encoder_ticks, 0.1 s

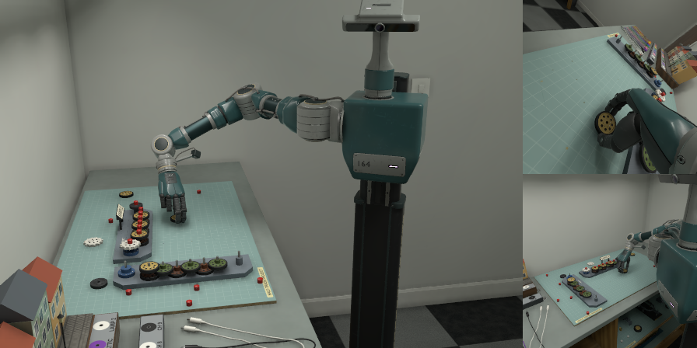R joints 88 131 -114 81 135 -71 -106, 91 -599 28, 0 0 -100, 76 65 0, 44, tips 15 17 124, 24 75 126, 7 76 126, -10 41 60, -21 39 55. Torso joints 679. Base. Camera 1489 213 702, -89 -34 -32, -35 94 -1
3053,3536,754,2974,3580,1241,838,44,15,17,124,24,75,126,7,76,126,-10,41,60,-21,39,55,679,0,0,2048

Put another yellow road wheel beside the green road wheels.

3024,3544,798,3021,3580,1252,888,30,16,23,124,24,73,125,6,73,125,-11,42,58,-21,41,54,685,0,0,2048
